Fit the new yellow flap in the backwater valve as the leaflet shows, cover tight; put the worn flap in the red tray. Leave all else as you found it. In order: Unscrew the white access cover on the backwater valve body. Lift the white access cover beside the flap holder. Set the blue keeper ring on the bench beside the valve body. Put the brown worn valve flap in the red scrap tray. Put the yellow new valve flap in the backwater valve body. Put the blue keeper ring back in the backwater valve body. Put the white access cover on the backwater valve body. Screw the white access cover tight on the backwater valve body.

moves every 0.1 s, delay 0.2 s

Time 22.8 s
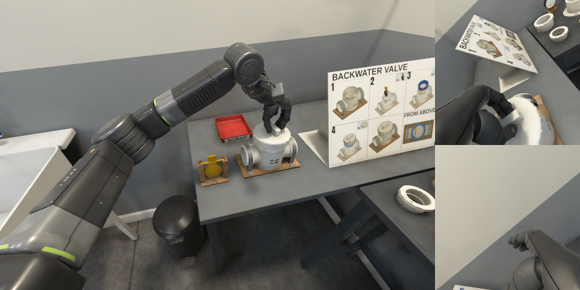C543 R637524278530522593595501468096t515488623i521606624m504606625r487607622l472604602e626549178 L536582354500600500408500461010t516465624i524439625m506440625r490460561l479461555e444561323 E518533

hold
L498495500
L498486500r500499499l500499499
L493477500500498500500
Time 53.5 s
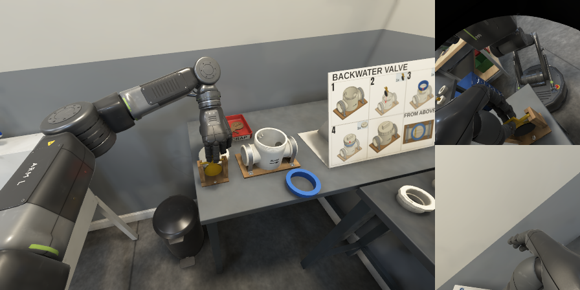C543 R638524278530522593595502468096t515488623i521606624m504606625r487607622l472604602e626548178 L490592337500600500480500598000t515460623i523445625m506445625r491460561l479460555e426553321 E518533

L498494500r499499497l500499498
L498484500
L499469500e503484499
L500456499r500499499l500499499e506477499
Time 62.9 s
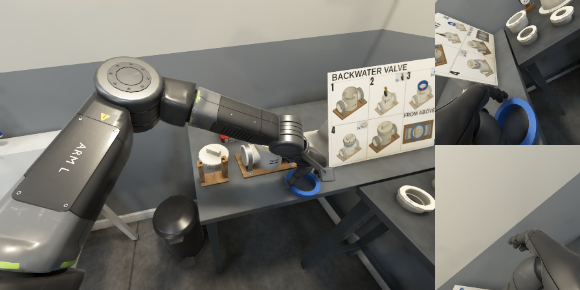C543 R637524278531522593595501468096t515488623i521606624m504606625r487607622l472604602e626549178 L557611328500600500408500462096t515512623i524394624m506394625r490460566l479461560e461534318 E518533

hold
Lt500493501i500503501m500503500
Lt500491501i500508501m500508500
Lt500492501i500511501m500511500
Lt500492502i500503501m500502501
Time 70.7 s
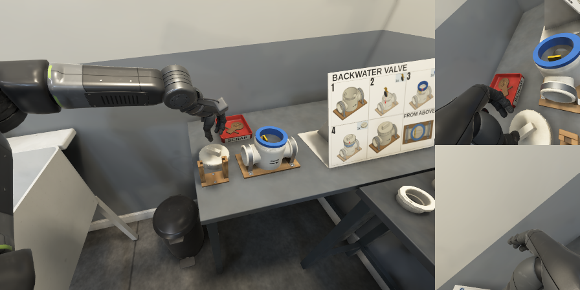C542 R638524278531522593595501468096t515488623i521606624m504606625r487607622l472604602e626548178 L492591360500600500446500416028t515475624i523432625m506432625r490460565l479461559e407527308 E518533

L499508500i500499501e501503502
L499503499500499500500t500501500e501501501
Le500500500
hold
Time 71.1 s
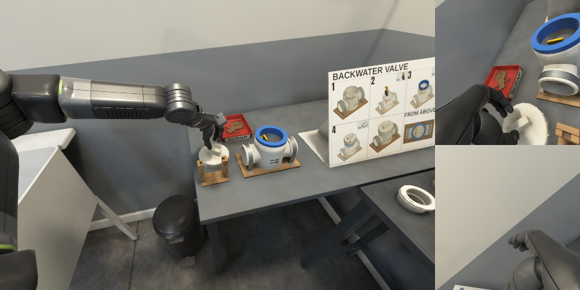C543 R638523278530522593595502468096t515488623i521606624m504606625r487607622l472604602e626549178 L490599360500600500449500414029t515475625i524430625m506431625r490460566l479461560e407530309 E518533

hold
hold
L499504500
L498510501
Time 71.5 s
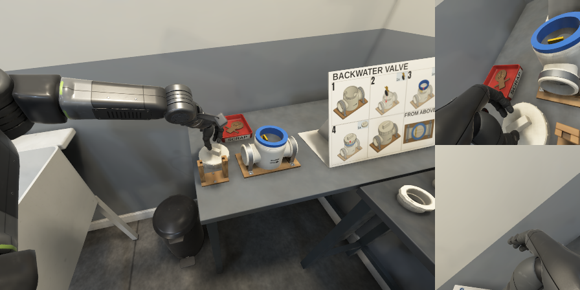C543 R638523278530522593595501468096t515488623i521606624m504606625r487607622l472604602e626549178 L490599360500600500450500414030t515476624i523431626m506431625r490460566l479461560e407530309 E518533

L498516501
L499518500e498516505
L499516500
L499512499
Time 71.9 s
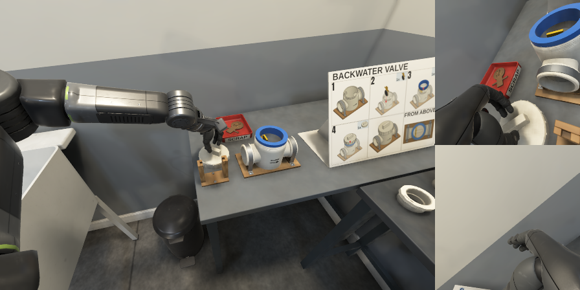C543 R638523278530522593595501468096t515488623i521606624m504606625r487607622l472604602e626549178 L490604361500600500450500414030t515476624i523431626m506431625r490460566l479461560e407532310 E518533

L499505500
L499502499
hold
Lt500497500i500504500m500502501
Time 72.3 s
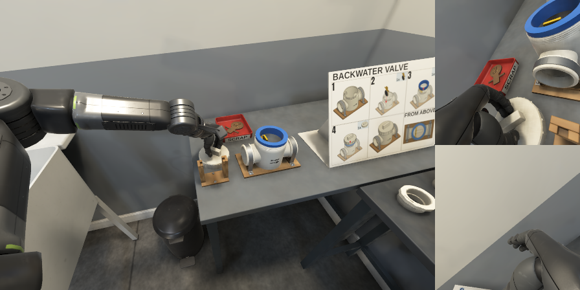C543 R638523278530522593595501468096t515488623i521606624m504606625r487607622l472604602e626549178 L490608361500600500450500414030t515476624i523431626m506431625r490460566l479461560e407536311 E518533

Lt500494500i500506500m500504501
Li500506500m500505500
Lt500495500i500506500m500506500
Lt500496500i500506500m500506500
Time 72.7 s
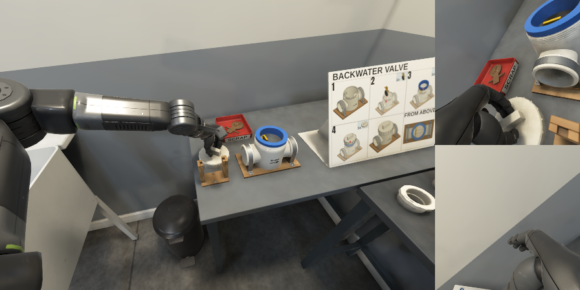C543 R638523278530522593595501468096t515488623i521606624m504606625r487607622l472604602e626549178 L490608361500600500450500414023t515472625i524435626m506433626r490460566l479461560e407536312 E518533

Lt500496500i500506500m500506500
Lt500495500i500501500m500506500
Lt500495499i500504499m500503499
Lt501484494i498509496m499507496r500500498l500500498
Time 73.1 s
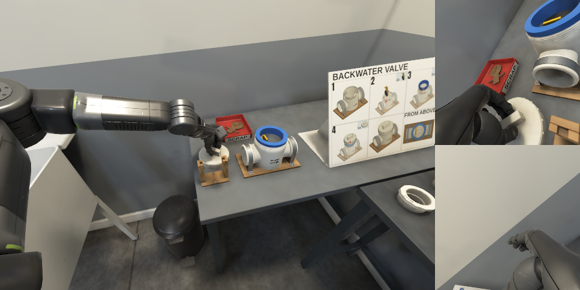C543 R638523278531522593595501468096t515488623i521606624m504606625r487607622l472604602e626549178 L490608361500600500450500414013t515468625i524440626m506440626r490460566l479461560e407536312 E518533

Lt503474489i497514494m499511493r500500497l501500497
Lt503471488i497515494m499513493r500500497
Lr500500497l501499497
Lr500500497
Lr500500497l500500498
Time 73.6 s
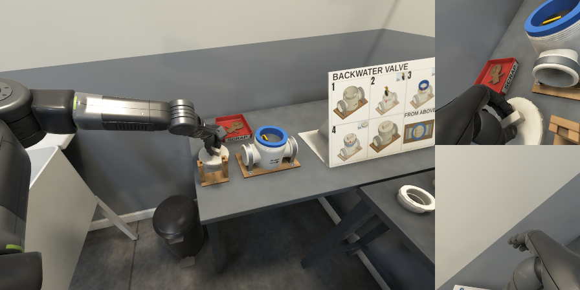C543 R638523278531522593595501468096t515488623i521606624m504606625r487607622l472604602e626549178 L490609361500600500450500414010t515467624i523441625m506441625r490460563l479461557e407536311 E518533

Lr500500497l500500498
hold
L499493499r500499497l500499498
L499484499
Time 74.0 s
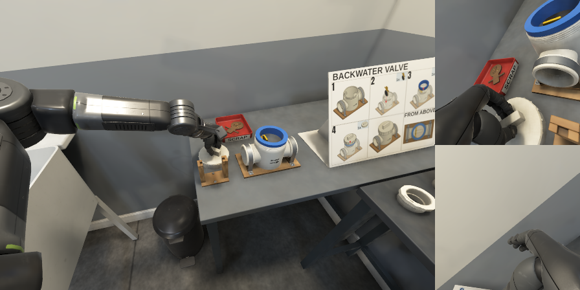C543 R638523278531522593595501468096t515488623i521606624m504606625r487607622l472604602e626549178 L490608361500600500450500414010t515466624i523441625m506441625r490460560l479460554e407536311 E518533

L501470499500499500500
L502457499500498500500r499499499l500499498
L506446499500497500500e503476493
L510442498500497500500e509473494
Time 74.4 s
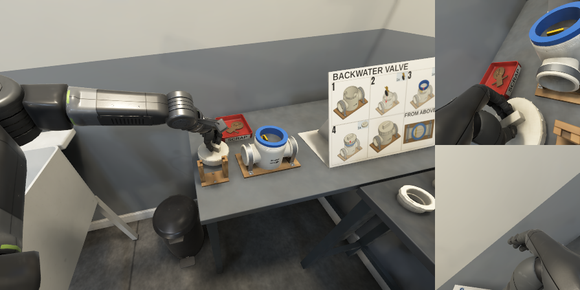C543 R638523278531522593595501468096t515488623i521606624m504606625r487607622l472604602e626549178 L490601361500600500450500413010t515466624i523441625m506441625r490459557l479459552e407534311 E518533

L519443497500497500500r500499499e517473497
L527449495500497500500e525475500
L537459494500497500500e535476503
L547470493500497500500e544478505
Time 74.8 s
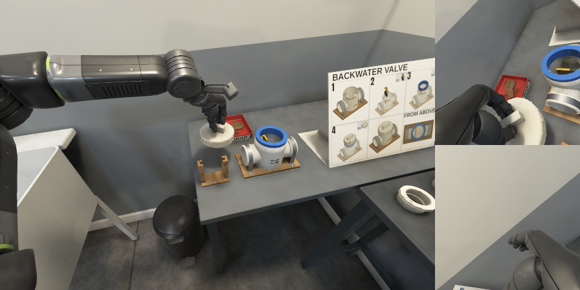C543 R638524278531522593595501468096t515488623i521606624m504606625r487607622l472604602e626549178 L497578360500600500455500411010t515466624i523441625m506441625r490458556l478458551e412522309 E518533

L554482492500497500500
L557492492500497500500
L555501492500497500500
L553506492501497499500e553497503
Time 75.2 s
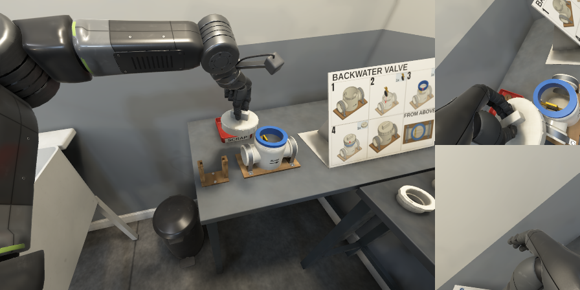C543 R638524278531522593595502468096t515488623i521606624m504606625r487607622l472604602e626549178 L515570357499600500458500409010t515466624i523441625m506441625r490458556l478458551e426517310 E518533

L543510493501497499500
L527511496
L513510498
hold
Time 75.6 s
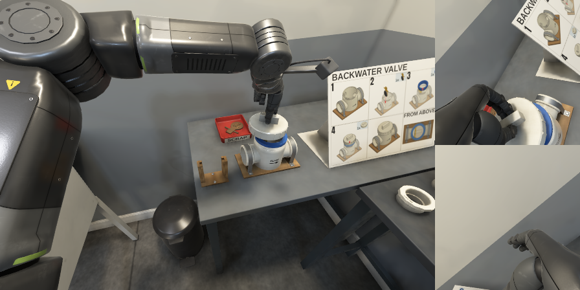C542 R637524278531522593595502468096t515488623i521606624m504606625r487607622l472604602e626549178 L534573355499600500461500408010t515466624i523441625m506441625r490458556l478458551e446516312 E518533

hold
hold
hold
L499503498500499499500
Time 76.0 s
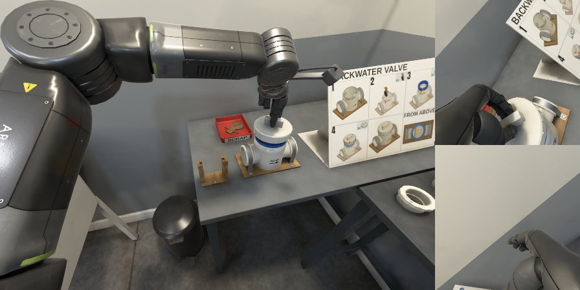C543 R637524278530522593595501468096t515488623i521606624m504606625r487607622l472604602e626549178 L536575355500600500462500408010t515466624i523441625m506441625r490458556l478458551e449517313 E518533

L499508498
L498512499
L498511500
L499510499
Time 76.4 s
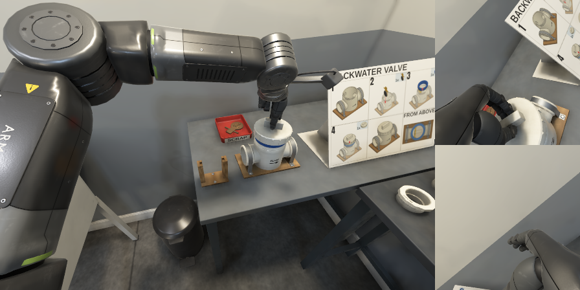C542 R637524278531522593595501468096t515488623i521606624m504606625r487607622l472604602e626549178 L536577354501600500462501407010t515466624i523441625m506441625r490458556l478458551e449518313 E518533

L499507499
hold
hold
hold
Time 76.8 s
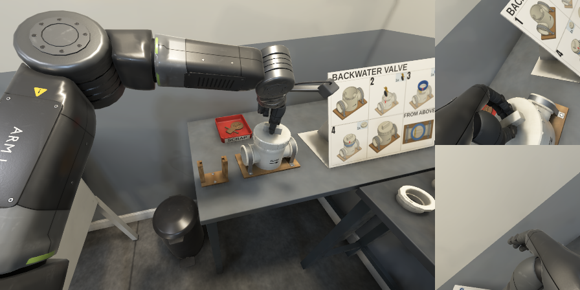C543 R637524278530522593595501468096t515488623i521606624m504606625r487607622l472604602e626549178 L536581354501600500462500407010t515466624i523441626m506441625r490458556l478458551e449519314 E518533

hold
L499499499
L499499499500511499500
L499499498500529500500e480513507
L499499499500543500500
L499499499500548500500
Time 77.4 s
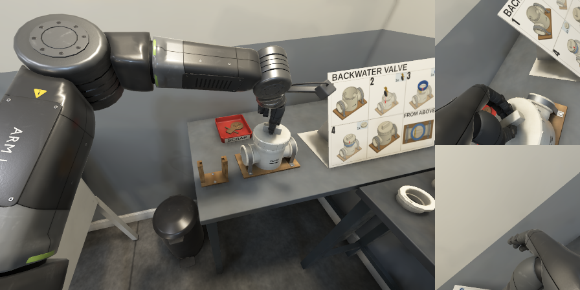C542 R637524278530522593595502468096t515488623i521606624m504606625r487607622l472604602e626549178 L536582354501600500454501411010t515466624i523441626m506441625r490458556l478458551e448520314 E518533

L500499498500548499500e486543515
L500499498500549499500e496552515
L499499499500544499500t502481493i499510496m500508496
L499499499500528499500t501495499i500502499m500502499
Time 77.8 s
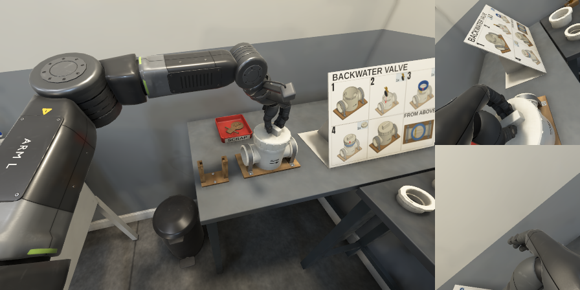C543 R637524278530522593595501468096t515488623i521606624m504606625r487607622l472604602e626549178 L537582354501600499411500455010t515466624i523441626m506441625r490458556l478458551e440532319 E518533

Lt500501500i500499500m500499500
L499499498t500501500i499498500m500498500
Lt500501500i500498500m500498500
Lt500501500i500497500m500497500
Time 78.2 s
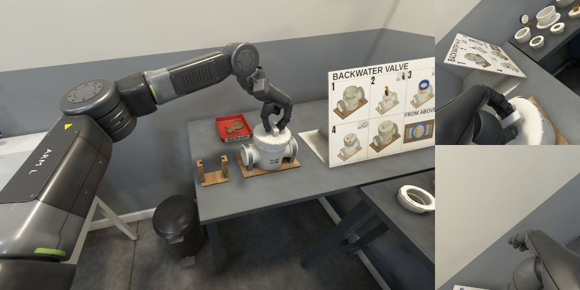C543 R637523278531522593595502468096t515488623i521606624m504606625r487607622l472604602e626548178 L536581354501600499401501486014t515469625i523439626m506440625r490458556l478458551e441543322 E518533

Lt500506499i500493500m500493500r500501502l500501501
Lt500508499i500492500m500493500r500503503l501503503
Lt500506500r500501506l500502505
Lt500502500i500498500r500501504
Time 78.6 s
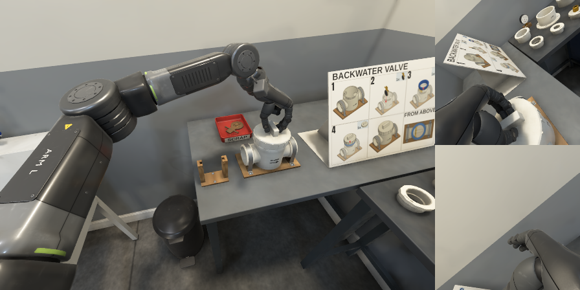C543 R637523278530522593595501468096t515488623i521606624m504606625r487607622l472604602e626549178 L536581354501600499401501486023t515472624i523434626m506434625r490459557l478459551e441543322 E518533

L498497500m500499500r500500503l500500502
L498490500r500500502l501500502
L498483499500500499500r500500502
L498478498502500494500r500500502
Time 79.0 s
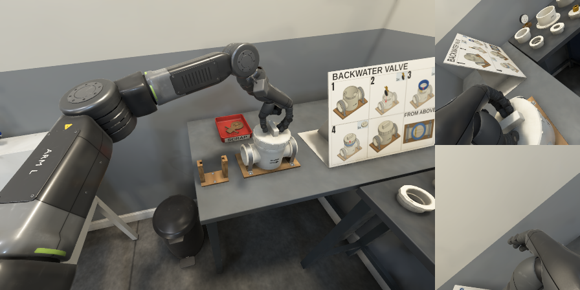C543 R637523278530522593595501468096t515488623i521606624m504606625r487607622l472604602e626549178 L536581354501600499401501486030t515476624i523431626m506431625r490460562l478461556e441543322 E518533

L497479499503500489500r500500502l500500502
L496483499503500488500r500500502
L496488499502500490500l500500502
hold
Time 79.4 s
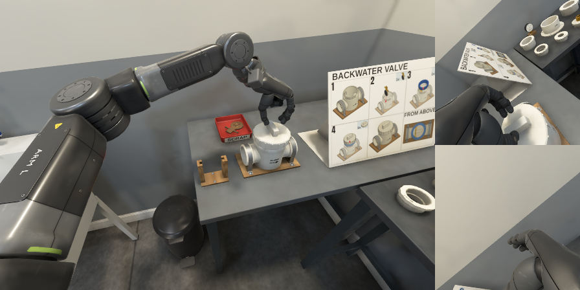C543 R637523278530522593595502468096t515488623i521606624m504606625r487607622l472604602e626549178 L536573354510599502402511486030t515476624i523431626m506431625r490460565l479461558e438542321 E518533

hold
hold
hold
hold
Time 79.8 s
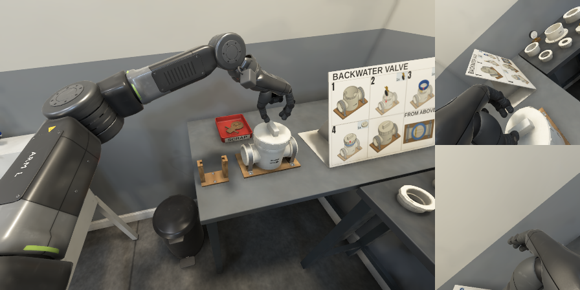C543 R637523278530522593595501468096t515488623i521606624m504606625r487607622l472604602e626549178 L536571354517599503402517486030t515476624i523431626m506431625r490460566l478461560e434543321 E518533

Lt508496501i501493501m500498501
Lt533481496i502477500m500482504r500503508l501501503
Lt549462483i503447488m500460502r497485541l499497522
Lt542446466i502443478m499431485r492437552l490470542
Lt513442457i501457476m498438474r493403526l482427529
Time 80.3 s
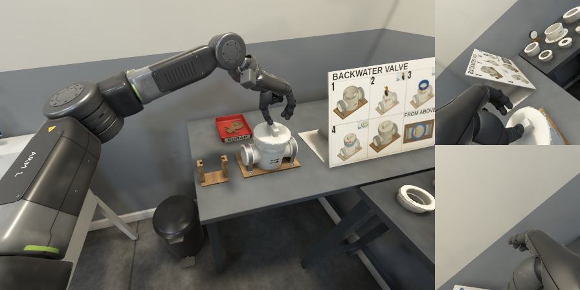C543 R637523278530522593595501468096t515488623i521606624m504606625r487607622l472604602e626549178 L536572354517599503402517486034t537466624i525414626m506419629r490462572l479462562e434543321 E518533

Lt492456465r496417494l483425505
Lt492479482i500492493m499487488l488453486
Lt493494496i498503504m499499499r500490492
Lt497509508i492529521m499528518r500512508l499501500
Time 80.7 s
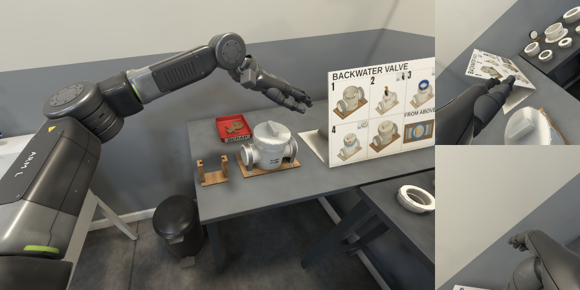C543 R637523278530522593595501468096t515488623i521606624m504606625r487607622l472604602e626549178 L536572354517599503402517486029t562400576i527361601m505350604r483363606l460385593e434543321 E518533

Lt490523513i490562527m499580515r503555516l503524512
Lt480537510i494578517m502599476r506589488l513565504
Lt469544498i499560503m503570452r506578457l516571476
Lt475533493i500532496m503526462r505538448l512548457
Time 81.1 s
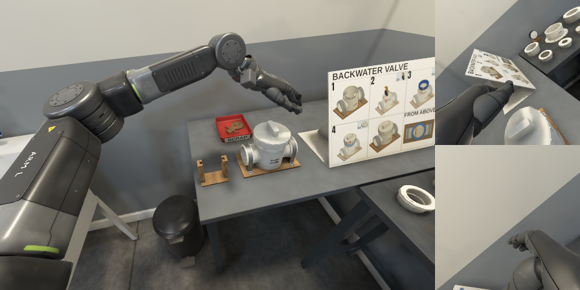C543 R637523278530522593595501468096t515488623i521606624m504606625r487607622l472604602e626549178 L536572354517599503402517486000t553414587i517405627m503409625r485400620l462399600e434543321 E518533

Lt483521493i500511497l507515469
Lt492508497m500501494l503501489
Lt497502498l501500495
L495499500500501498500t498501499i500502500
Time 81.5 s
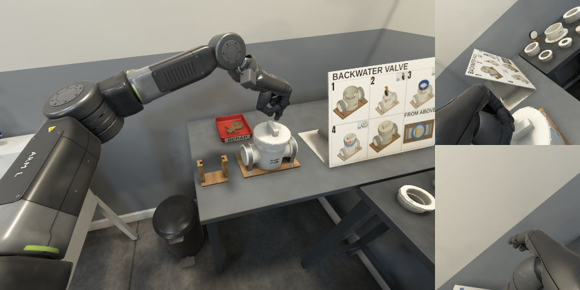C543 R637523278530522593595501468096t515488623i521606624m504606625r487607622l472604602e626549178 L536572354517599503402517486000t524454582i517450625m506456579r490459567l477462563e434543321 E518533

L489499500500501495500i500503499
L483503501501500491500i500501500
L480508501501500487500
L484515500501500488500i500498501
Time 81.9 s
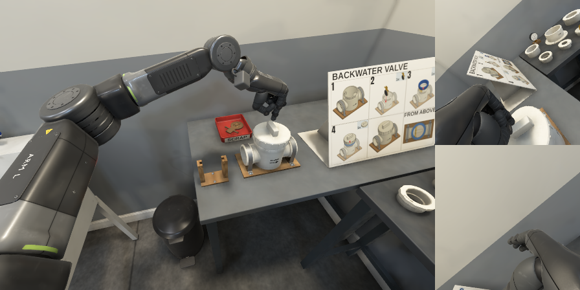C543 R637523278530522593595502468096t515488623i521606624m504606625r487607622l472604602e626549178 L533572354523597503403523487000t521456580i517454624m506456574r490459566l478462559e429546321 E518533

L491518500501501493500
L498518499501501497500e493510498
L500515500
L502510506
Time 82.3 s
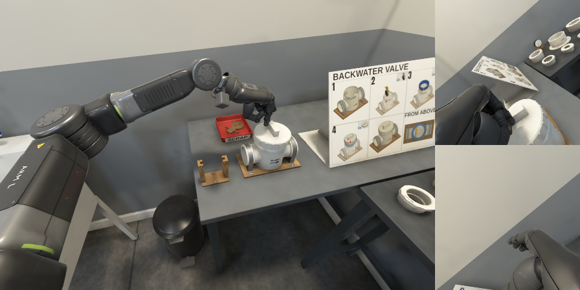C543 R637523278530522593595501469096t515488623i521606624m504606625r487607622l472604602e626549178 L530578354533594504407534488000t521456580i517452625m506456574r490459566l478462559e422553320 E518533

L505505515
L513500518
L521499513
L525499501i499497501
